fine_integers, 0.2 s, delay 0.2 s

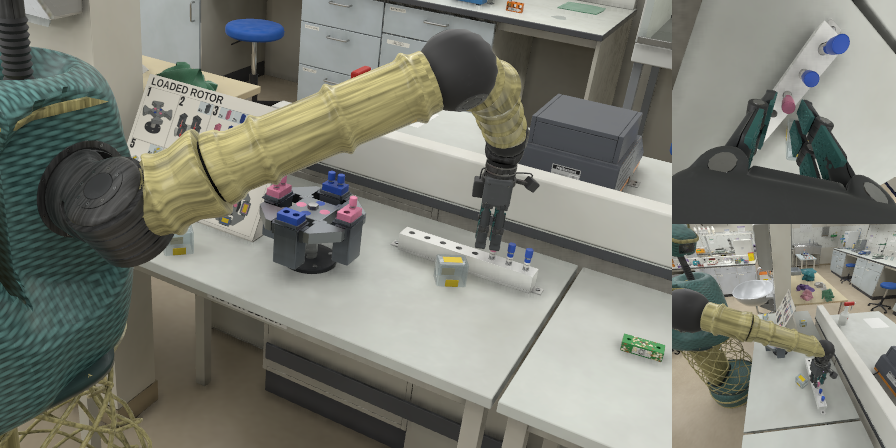R 849 -401 93, 0 0 -100, -85 -52 0, 30. Base. Camera -518 -1110 881, 68 56 -46, 66 -74 7
84861,-40055,9259,27415,-15331,10,2982,0,0,0

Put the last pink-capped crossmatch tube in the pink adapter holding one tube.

84857,-39963,9096,27489,-15215,7,982,-22,1,3
